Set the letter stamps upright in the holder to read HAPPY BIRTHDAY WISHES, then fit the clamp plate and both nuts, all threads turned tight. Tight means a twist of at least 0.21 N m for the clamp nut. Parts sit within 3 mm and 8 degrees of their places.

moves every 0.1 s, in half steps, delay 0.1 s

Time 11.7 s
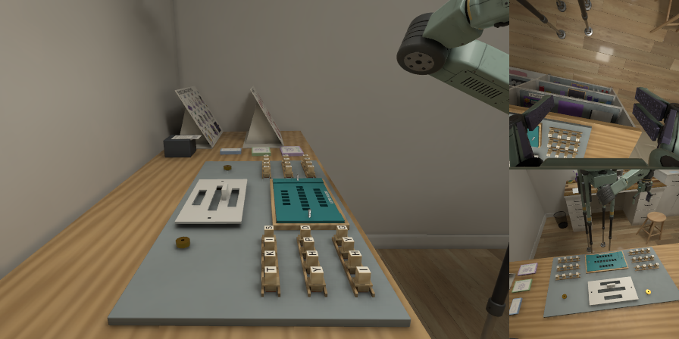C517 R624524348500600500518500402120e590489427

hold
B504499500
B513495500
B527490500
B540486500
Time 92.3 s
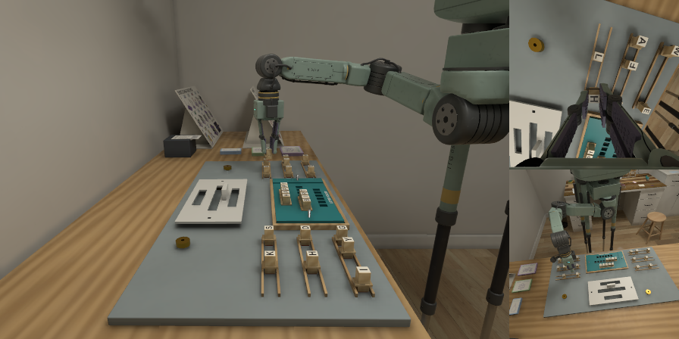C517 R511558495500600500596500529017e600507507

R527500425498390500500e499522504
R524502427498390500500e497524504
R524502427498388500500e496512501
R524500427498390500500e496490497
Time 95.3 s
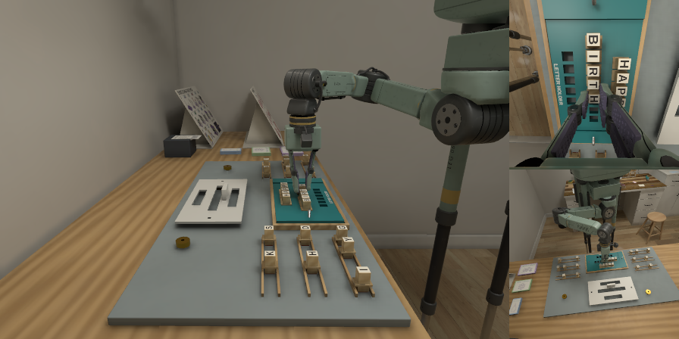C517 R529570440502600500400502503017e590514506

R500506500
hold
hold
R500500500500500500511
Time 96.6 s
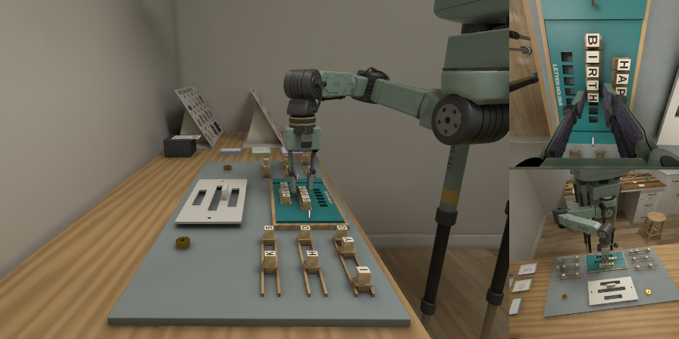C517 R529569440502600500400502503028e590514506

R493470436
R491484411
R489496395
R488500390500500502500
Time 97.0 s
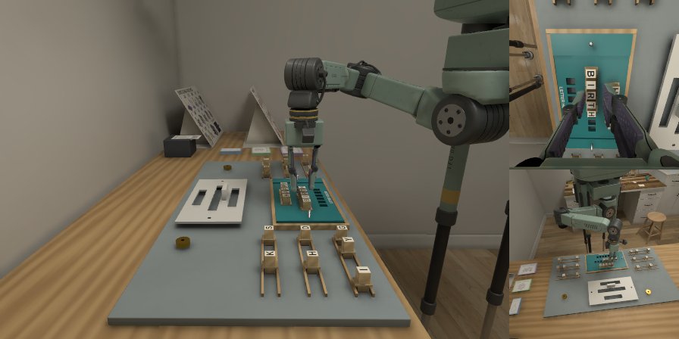C517 R528564425502600500400502503028e580509501

R486500388
R488500390
R490502393
R489502397
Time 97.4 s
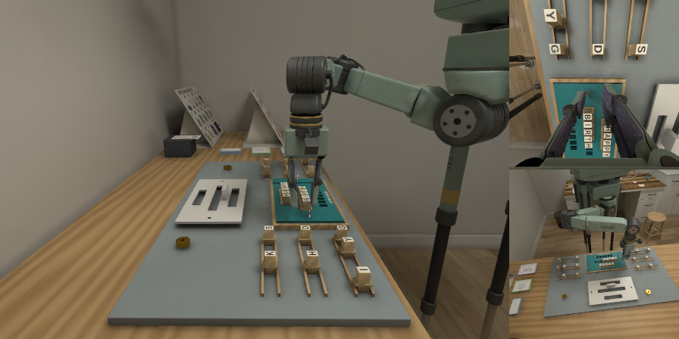C517 R525564402501600501400501503028e560505488

R490502417
R493506446498500502500
R496506473
R499502492
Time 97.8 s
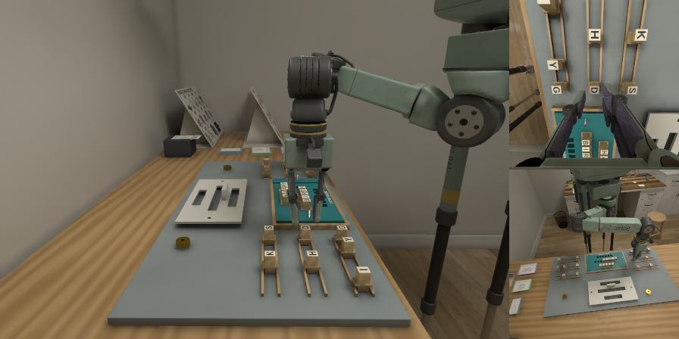C517 R523565387501600500400501503028e548503474

hold
hold
R500508502
R500516500
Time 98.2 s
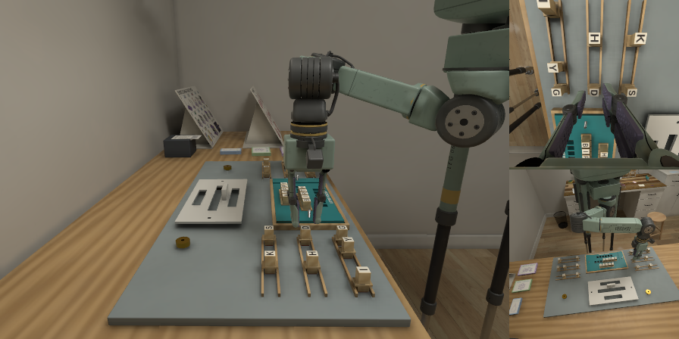C517 R523565386500600500400500503028e547503474

R500526500
R500532500
R500524500
hold
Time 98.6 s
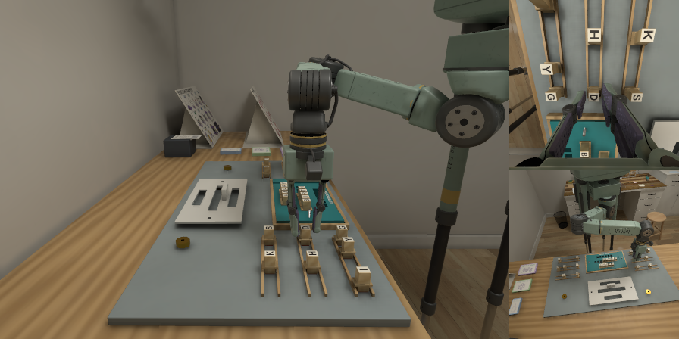C517 R523571387500600500400500503028e546505474

hold
R500500500500500500485
hold
hold
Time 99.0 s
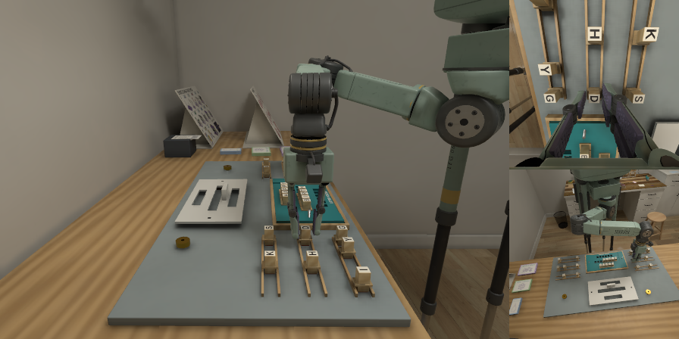C517 R523571387500600500400500503026e546506474

hold
hold
hold
R500500500500500500494
hold
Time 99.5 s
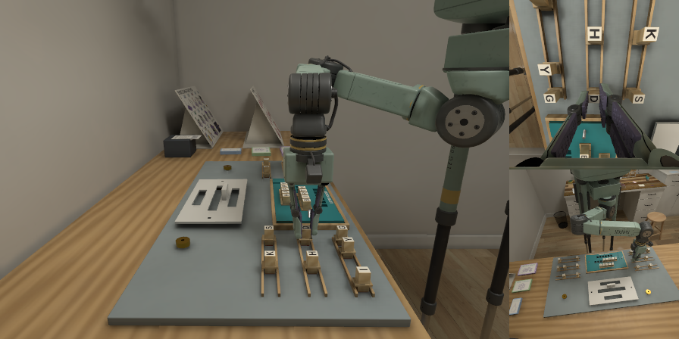C517 R523571387500600500400500503017e546506474

hold
hold
hold
R500490500
R500476502
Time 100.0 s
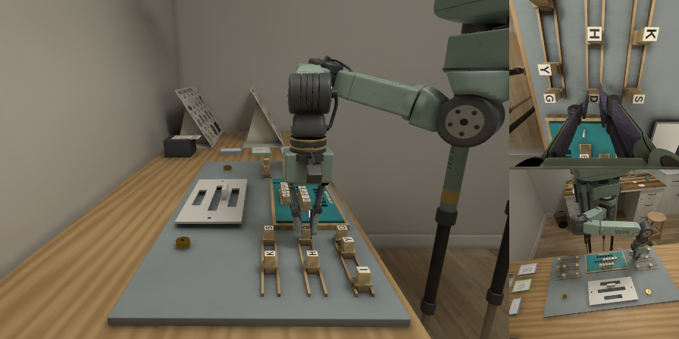C517 R523571387500600500400500503017e546506474

R501452508
R503436521
R504442551
R506460582
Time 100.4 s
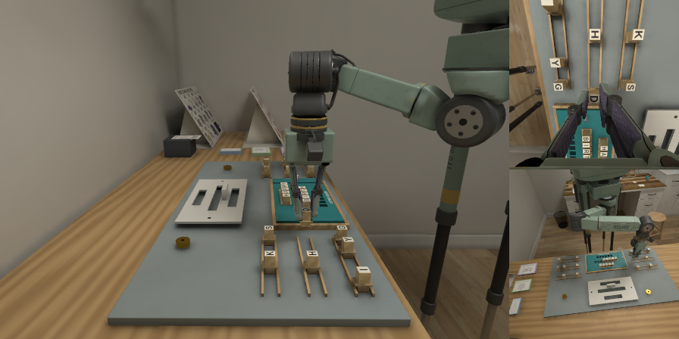C517 R524561390500600500400500503017e549502475

R511484603501500496500
R512496610
R511500613501500496500
R511500613501500496500
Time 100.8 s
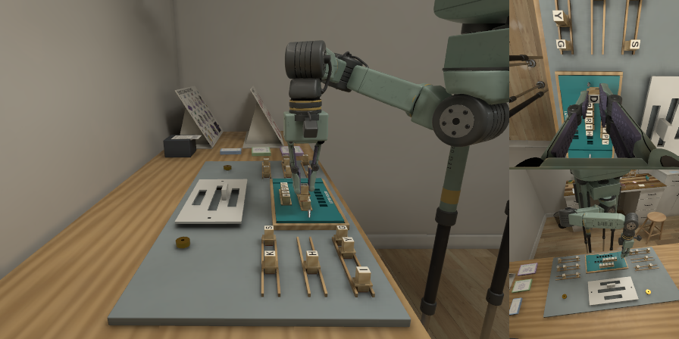C517 R526557411501600499400501503017e563503490

R511500615503500494500
R511502613
R510502607503500496500
R509506593e575494525
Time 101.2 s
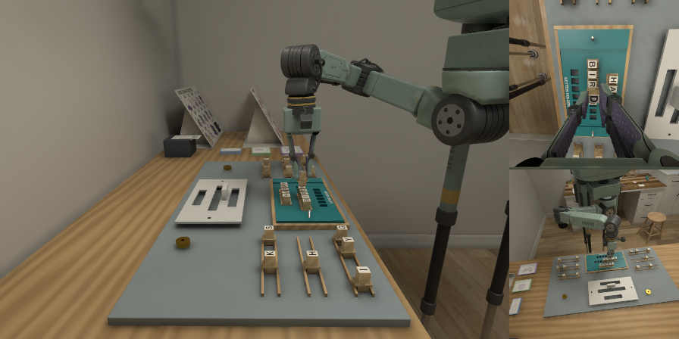C517 R528557434504600500400504503017e582508501

R506524560500500498500e553486513
R503542529
R500542510
R500532502
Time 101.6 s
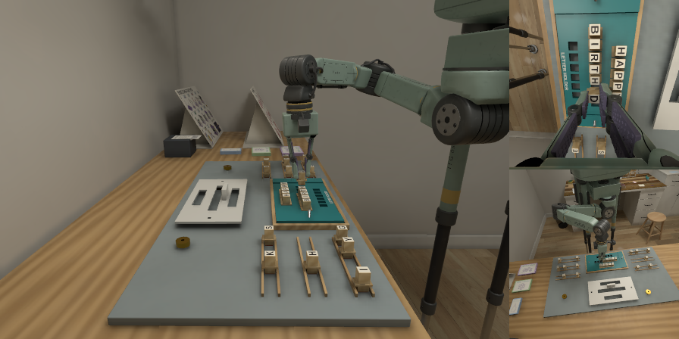C517 R529563445506600500400506503017e593508505

hold
R498506500
R498500500
hold
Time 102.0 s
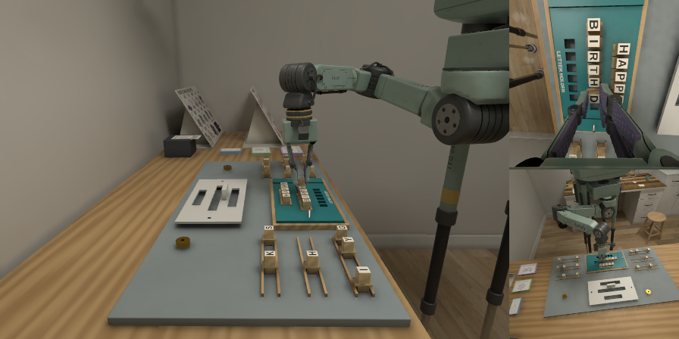C517 R529566446505600500400505503017e593510506

hold
R500502500
R500506500
R500508500
R500510500
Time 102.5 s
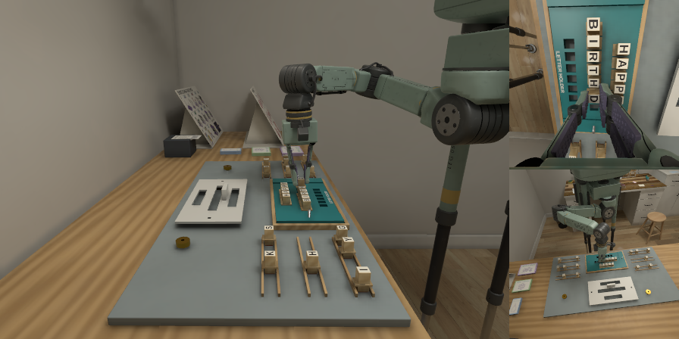C517 R529567445505600500400505503017e593510506

R500510500
R500512500
R500512500
R500512500
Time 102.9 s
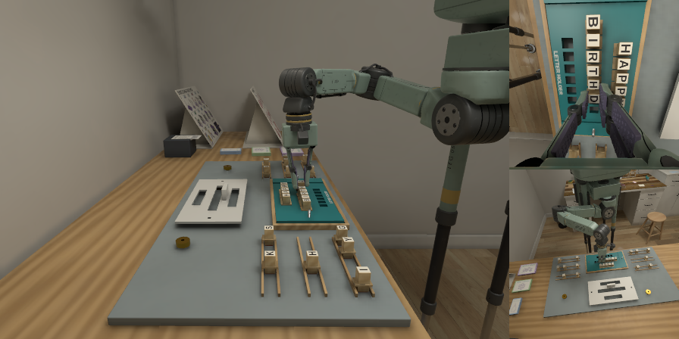C517 R529569445505600500400505503017e593511506

R500508500
R500506500
hold
hold
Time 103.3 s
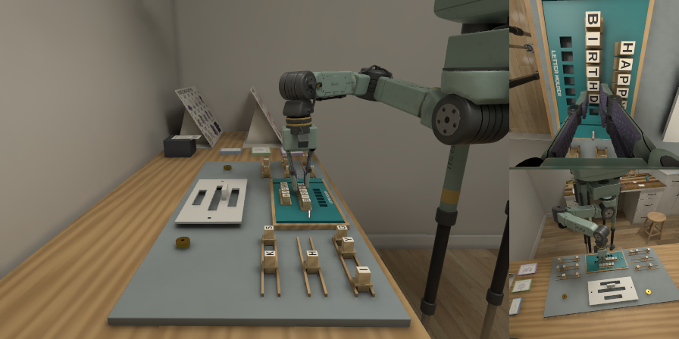C517 R529571446505600500400505503017e593512506

hold
R500502500500500500511
hold
hold
hold
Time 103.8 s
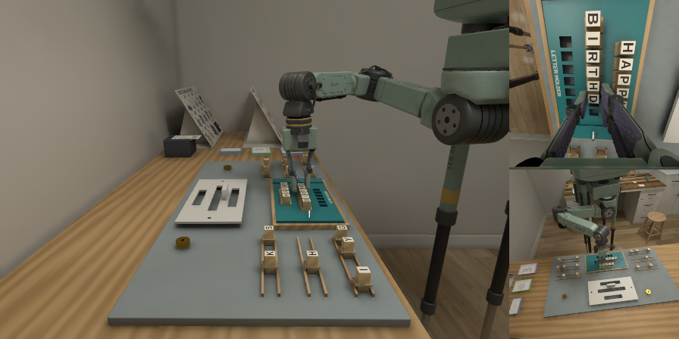C517 R529571446505600500400505503025e593512506

R500494500
R500484500
R500474514
R498466536
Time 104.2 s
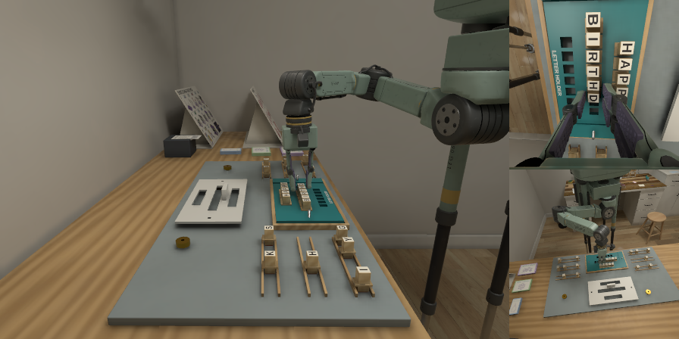C517 R529570446505600500400505503028e593512506

R497470566
R497484591
R499496605500500502500
R498500611
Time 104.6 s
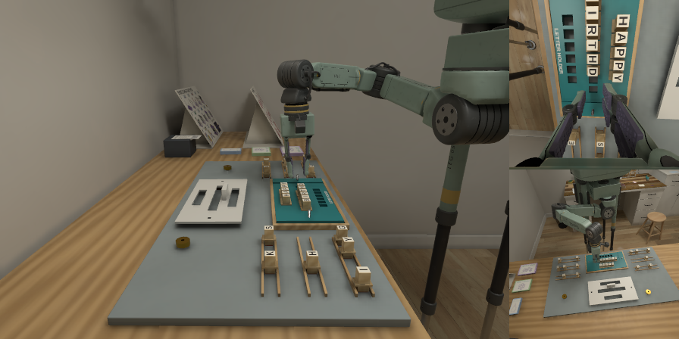C517 R529564458505600500400505503028e601511508

R497500613501500504500
R498502611501500504500
R497502613503500505500
R496500611501500504500
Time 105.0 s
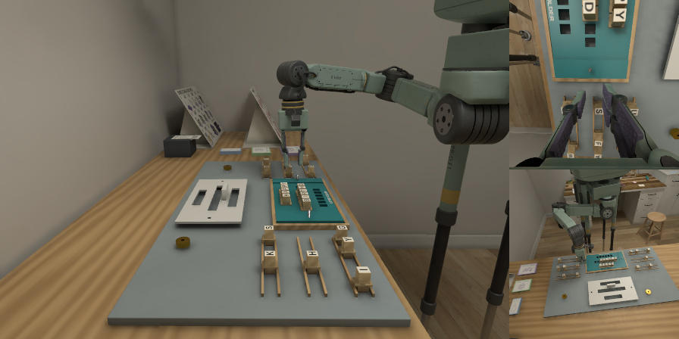C517 R528564481503600499400503503028e612514509

R495500613
R496500609502500502500
R496500609
R497502605
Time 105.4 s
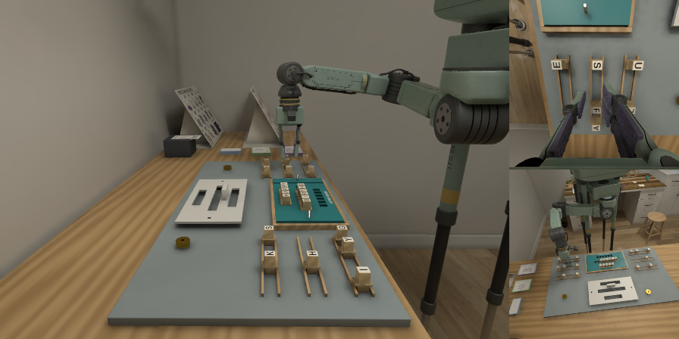C517 R528564504501600499400501503028e617516510

R498504587
R499506557
R498504526
R497502508
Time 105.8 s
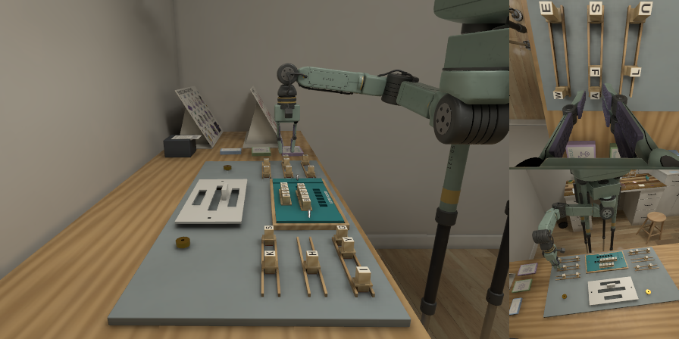C517 R528565522500600499400500503028e616517510

hold
hold
hold
hold
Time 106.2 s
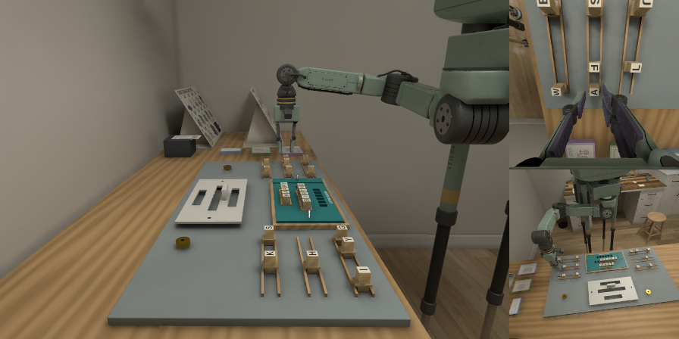C517 R527565523500600500400500503028e616517510

R500508500
R500516500
R500526500
R500532498
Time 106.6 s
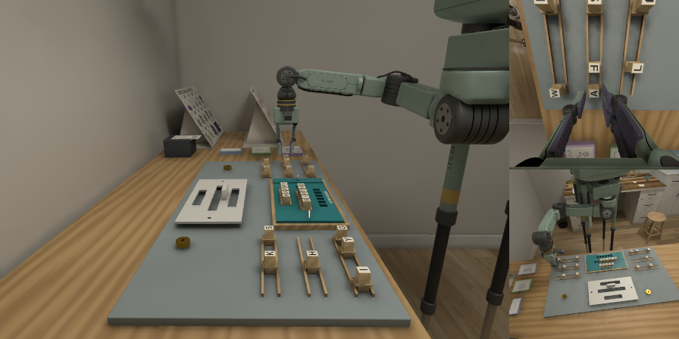C517 R527567523500600500400500503028e616517510

R500524498
R500510500
hold
R500502500500500500486
hold
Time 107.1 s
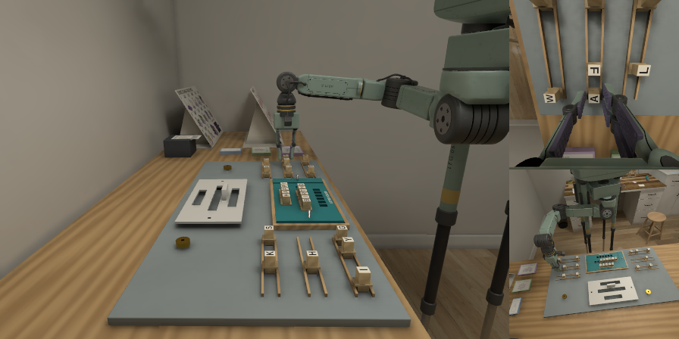C517 R527571523500600500400500503028e616520510

R500500500
hold
hold
R500500500500500500494
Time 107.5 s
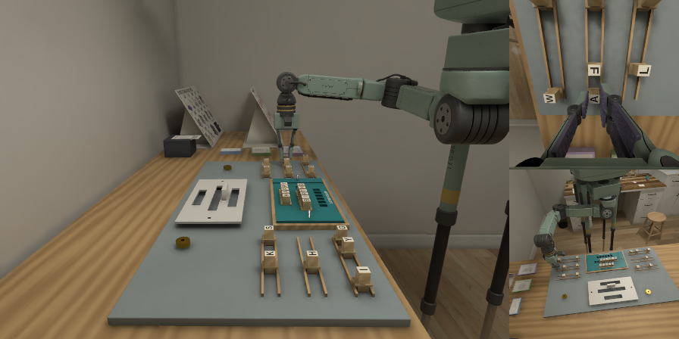C517 R527571523500600500400500503018e616520510

hold
hold
R500490500
R500476500500502500500
